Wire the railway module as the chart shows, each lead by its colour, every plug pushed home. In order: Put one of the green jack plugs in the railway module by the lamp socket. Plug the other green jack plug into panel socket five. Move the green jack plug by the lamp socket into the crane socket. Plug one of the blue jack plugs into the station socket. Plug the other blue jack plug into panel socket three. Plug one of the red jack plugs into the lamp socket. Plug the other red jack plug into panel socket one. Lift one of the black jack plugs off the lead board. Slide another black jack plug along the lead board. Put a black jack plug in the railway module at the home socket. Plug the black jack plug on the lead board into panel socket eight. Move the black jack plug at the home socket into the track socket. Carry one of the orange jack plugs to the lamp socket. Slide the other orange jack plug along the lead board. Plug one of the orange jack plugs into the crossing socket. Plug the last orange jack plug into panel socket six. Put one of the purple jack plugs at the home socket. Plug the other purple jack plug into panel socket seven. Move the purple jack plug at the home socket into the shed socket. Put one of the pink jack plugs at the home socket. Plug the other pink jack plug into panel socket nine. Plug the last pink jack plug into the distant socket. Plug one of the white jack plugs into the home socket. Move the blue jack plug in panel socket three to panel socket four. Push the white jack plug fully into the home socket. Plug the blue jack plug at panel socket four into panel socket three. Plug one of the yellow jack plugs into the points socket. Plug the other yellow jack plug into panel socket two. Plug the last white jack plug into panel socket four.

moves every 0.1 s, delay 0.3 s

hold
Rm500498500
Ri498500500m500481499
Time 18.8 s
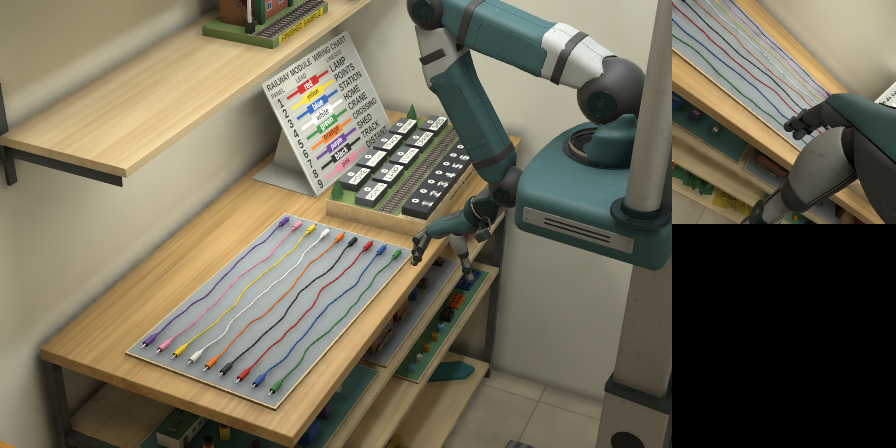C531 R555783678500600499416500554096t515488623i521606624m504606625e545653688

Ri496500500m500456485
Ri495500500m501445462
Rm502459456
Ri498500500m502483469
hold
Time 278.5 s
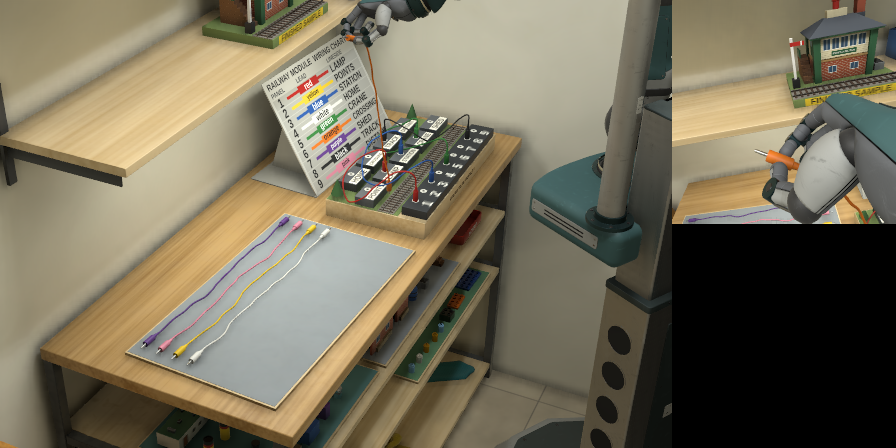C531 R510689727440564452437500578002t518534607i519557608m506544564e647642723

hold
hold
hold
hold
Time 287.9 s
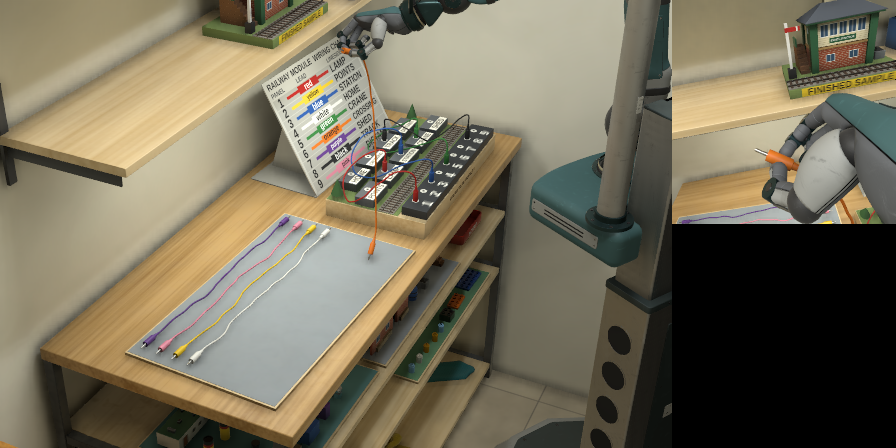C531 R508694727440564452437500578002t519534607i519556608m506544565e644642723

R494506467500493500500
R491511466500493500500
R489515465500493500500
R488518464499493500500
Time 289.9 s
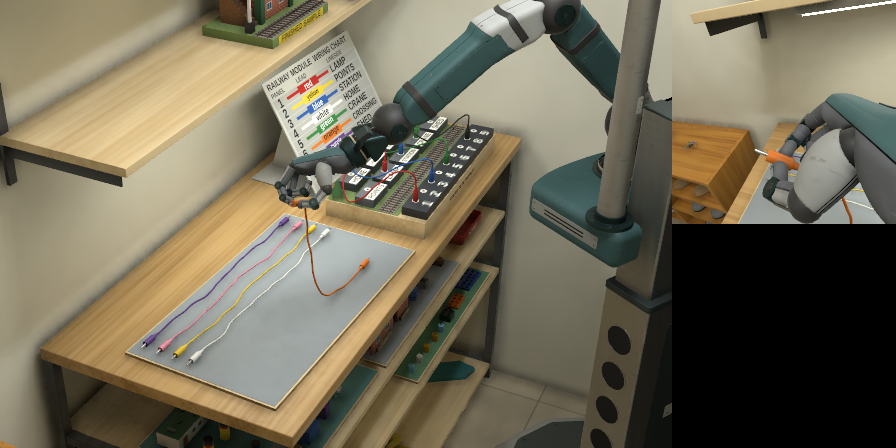C531 R482742655466565432411500545001t518535606i519556608m506545563e597664704

R486544473500497501500
R486546475500497500500
R486547476500498500500
R487546479499498501500
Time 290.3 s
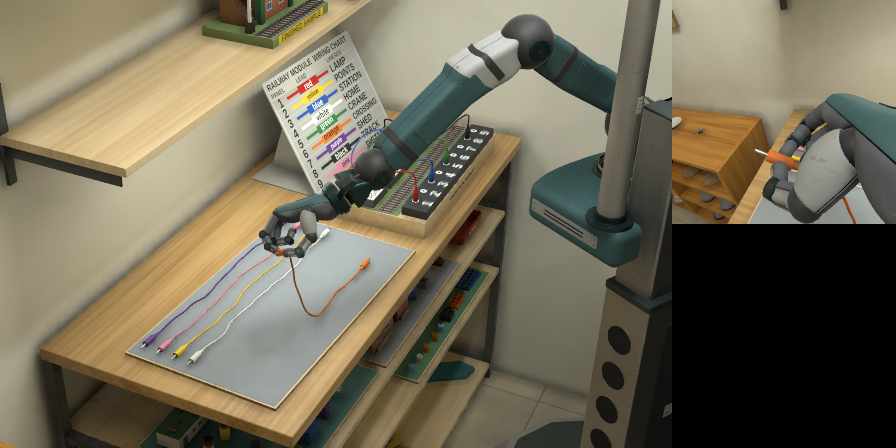C531 R475763641470565430408500540001t518535606i519556608m506545563e586678696

R488545481499498501500
R490544484
R491543486500499500500
R491543489500499500500
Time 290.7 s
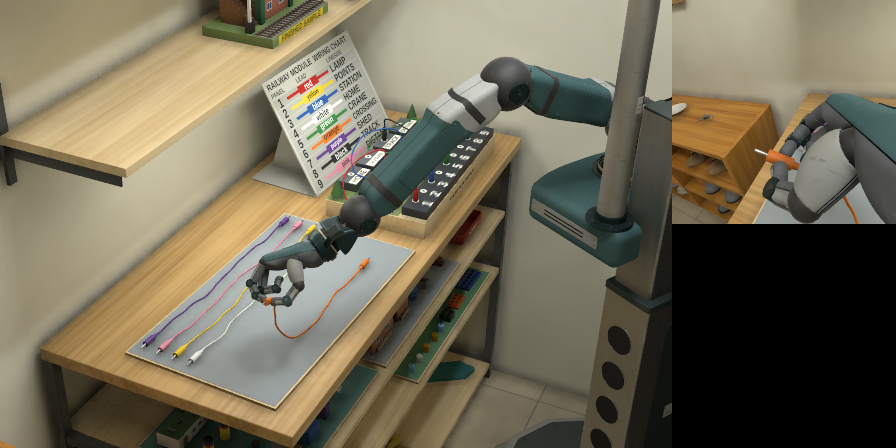C531 R470780633472564429407500537001t518535606i519556608m506545563e578697690

R491543490
R492543491500499501500
R493541492
R495531495
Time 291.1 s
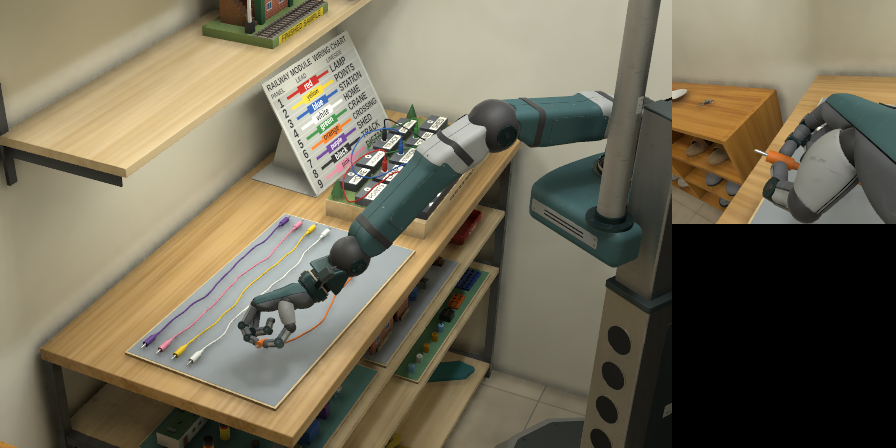C531 R466800626473565429406501535001t518535606i519556608m506545563e574716687

R497520498
R499513500t501506497i501495497m500500499
R500512501t501504498i501497498
R500508501t500503499i500497499m500500501
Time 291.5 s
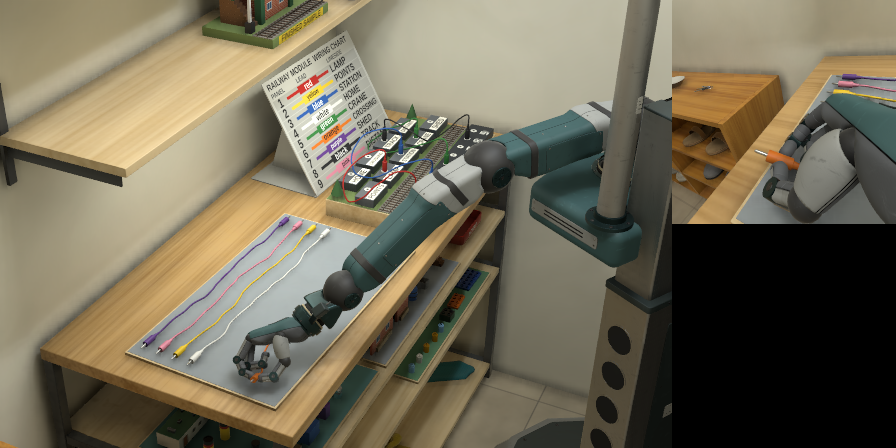C531 R465812624474565428406500534001t518535606i519556608m506545563e574734686

hold
Rm500500502
Rt500503498
hold
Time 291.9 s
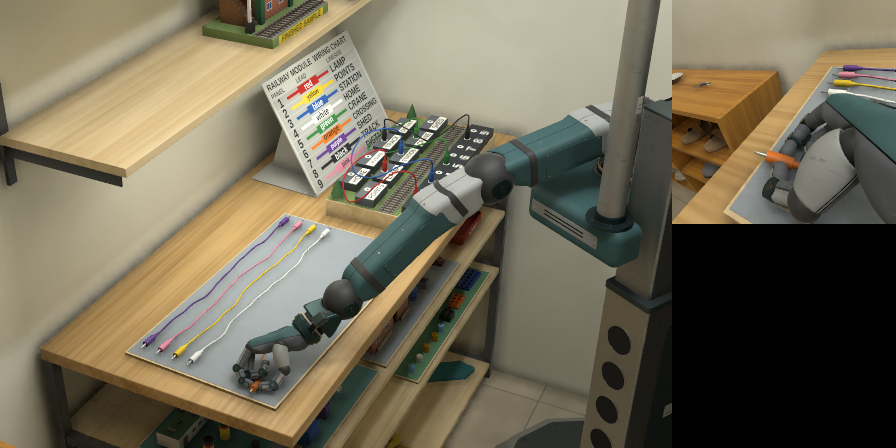C531 R465815624473564428406500535002t518534607i518557608m506545563e575738686

R500500500
hold
R500500500500500500500t500502499i500498499
Rt500501500i500499500
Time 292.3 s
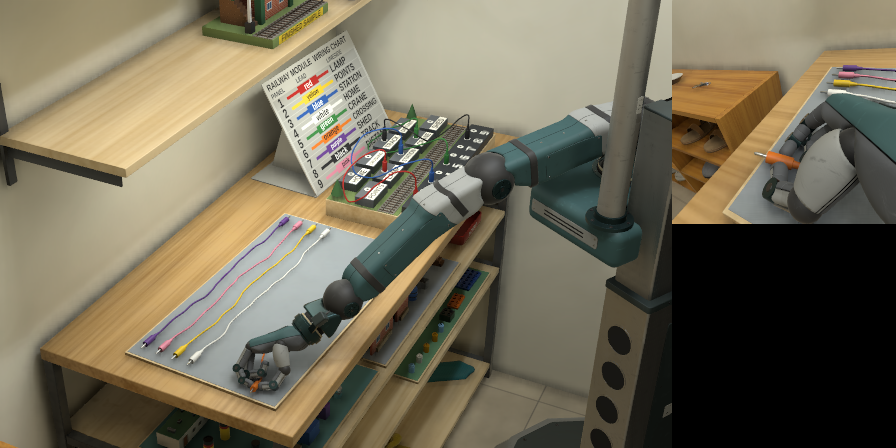C531 R465815624473564428406500535002t518534606i518557608m506545564e575738686

Rt500499500i500501500
Rt500496501i500503500
Rt500494501i499507499
Rt499494500i499508499m500499505
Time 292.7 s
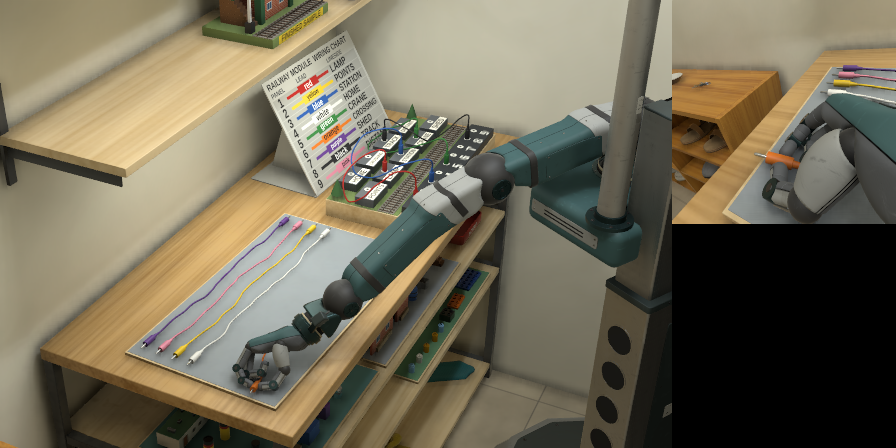C531 R465815624473565428406500535003t518533607i518557609m506545564e575738686

Rt499498499i499505500m500500507
Rt500501499m500499506
Rm500500506
R500499500t500501500m499500506
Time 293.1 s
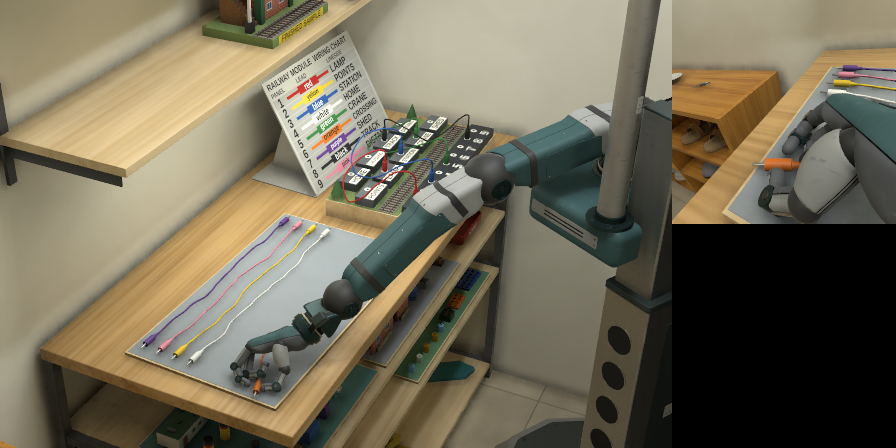C531 R465815624473564428406500535012t518527607i517565608m506544569e575738686

R500497500m499501507
R500487500
R501477500
R502471504m501500500
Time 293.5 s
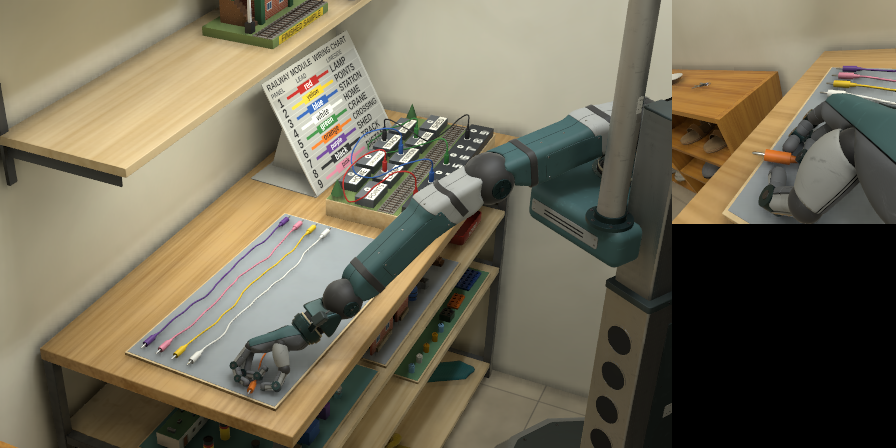C531 R465814624473565428406500535011t518529607i517565608m506543576e575737686

R507473512502500499500m500500498
R516477530506500499500
R525482547508500499500m500499498
R530486556509501498500m500500498
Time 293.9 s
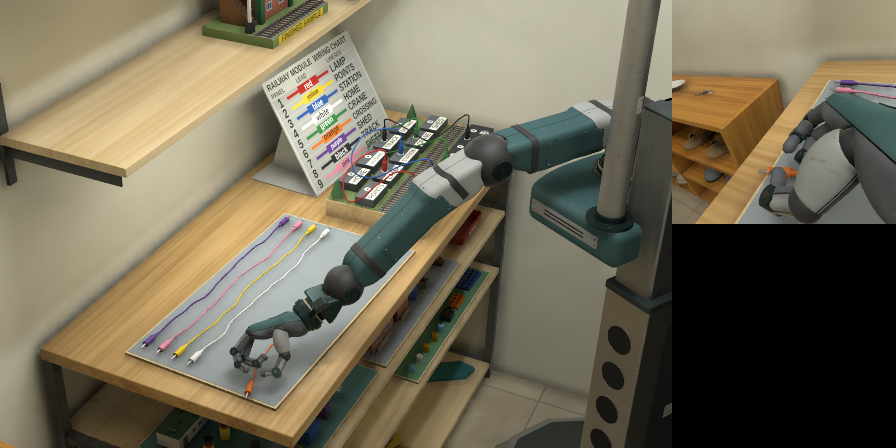C531 R466805627473565429406500535011t518529607i517566608m506544577e574723687

R531488557510501498500
R531489556510500498500m500500499
R531490557510501497500
R530490557510501496500
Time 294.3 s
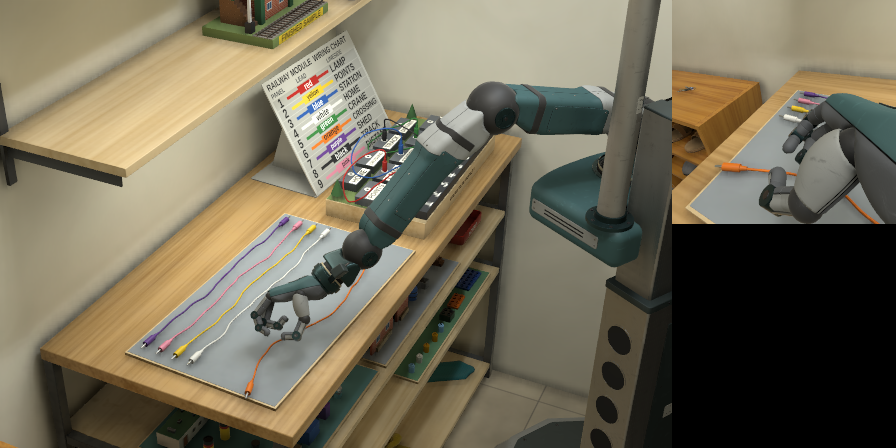C531 R477798648474573437407497536011t518529607i517565608m506544575e576699694

R530490557510501496500
R530490557509502497500
R530490558509502496500
R530490558509502496500
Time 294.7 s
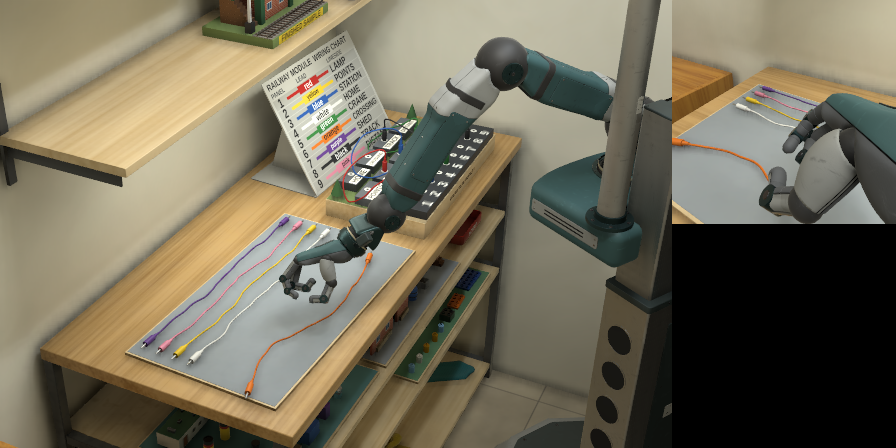C531 R490794672476582448407495537011t518529607i517565608m506544574e581683704

R530489558508503495500
R530490559508503495500
R530490559508504495500
R530490559508504495500
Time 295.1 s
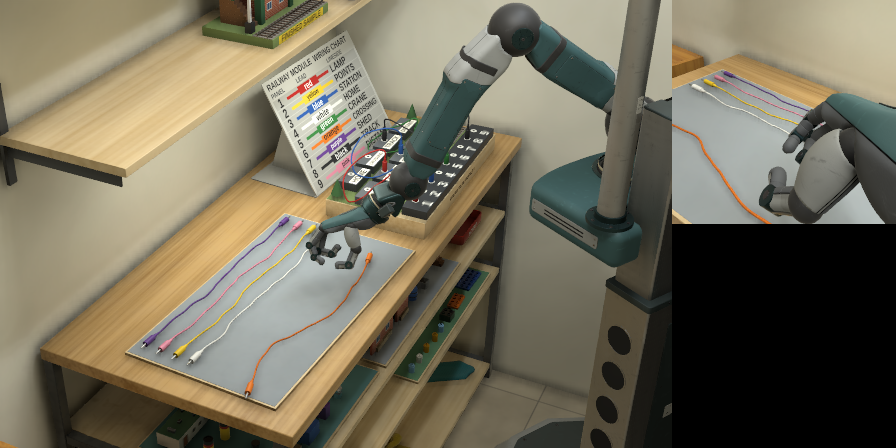C531 R503790696478589459408495539011t518529607i517565608m506543574e587671714

R530490559507504494500
R530494560507505494500
R528502555506504494500
R520519539505502495500
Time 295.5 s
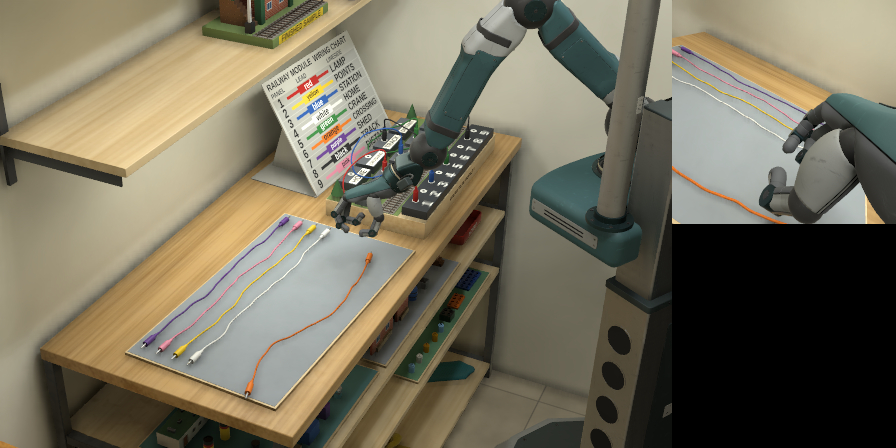C531 R516786719482594470410497544011t518529607i517565608m506543574e596662724

R509534520
R501543505502499498500
R498540498501498499500
R499524497
